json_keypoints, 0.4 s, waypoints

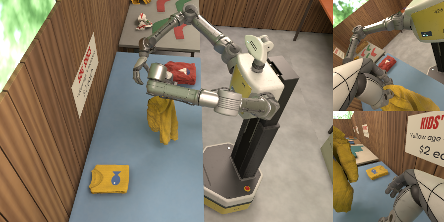R 623 -284 303, -27 51 -81, 88 47 0, 54, tips 13 16 134, 25 86 135, 7 86 135, -12 87 132. L 569 32 505, 0 0 -100, 54 84 0, 0, tips 19 -50 131, 27 -63 136, 6 -61 135, -11 -56 132. Base. Camera 877 1109 1590, -19 -64 -74, -97 23 4
{"right": {"points": [655.3, -345.7, 400.4, 590.0, -301.6, 302.5, 655.5, -266.8, 302.7], "thumb": [12.8, 15.7, 134.1], "index": [25.0, 85.9, 135.3], "middle": [6.7, 86.3, 135.5], "ring": [-11.6, 86.5, 131.5]}, "left": {"points": [569.7, 31.9, 624.6, 574.6, 40.1, 504.6, 563.8, 23.3, 504.7], "thumb": [18.8, -50.0, 130.7], "index": [26.5, -62.8, 136.0], "middle": [6.2, -60.9, 135.3], "ring": [-11.4, -55.5, 131.6]}, "base": [0.0, 0.0, 0.000]}

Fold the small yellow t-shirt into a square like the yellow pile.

{"right": {"points": [652.8, -337.9, 408.5, 584.0, -274.7, 324.1, 653.6, -244.2, 324.5], "thumb": [13.0, 15.4, 134.1], "index": [25.0, 86.9, 135.3], "middle": [6.7, 86.7, 135.5], "ring": [-11.6, 87.5, 131.5]}, "left": {"points": [570.9, 28.8, 623.5, 577.5, 36.3, 503.5, 562.6, 23.0, 503.5], "thumb": [22.8, -83.3, 109.5], "index": [20.4, -34.0, 122.1], "middle": [5.6, -46.5, 128.1], "ring": [-11.4, -55.3, 131.5]}, "base": [0.0, 0.2, 0.000]}
